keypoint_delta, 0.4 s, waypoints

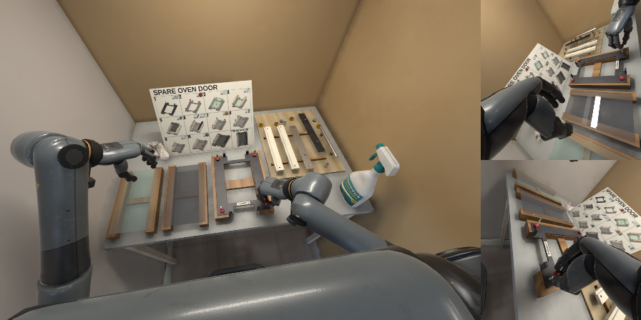R 95 621 257, 0 100 0, -80 0 60, 10, tips 17 32 123, 25 59 125, 6 58 125, -13 42 59. L -295 468 289, 0 100 1, -60 1 -80, 45, tips 17 -16 124, 26 -78 124, 6 -78 124, -15 -78 121. Base. Camera 675, 0 82 57, 100 0 0

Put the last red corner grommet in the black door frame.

R500526500492500507508500495t500508498i500495498m500497498r500500500 L500500500i500500500m500500500r500500500 B500500500
